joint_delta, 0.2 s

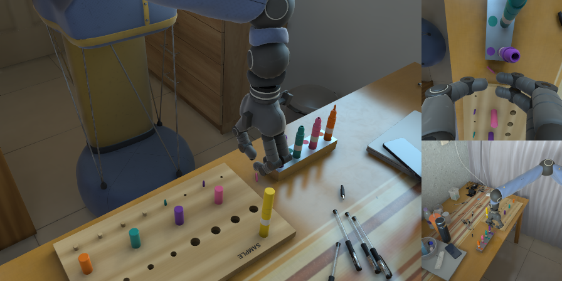R joints 104 15 -113 83 -73 16 154, 854 -3 61, 0 0 -100, 100 7 0, 14, tips 0 -19 159, 15 17 160, -15 18 160. Torso joints 552. Base. Camera 1369 -461 686, -65 42 -64, 54 84 0

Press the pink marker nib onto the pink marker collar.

R495498491498510493456501t500500500i500500500m500500500 B500500500
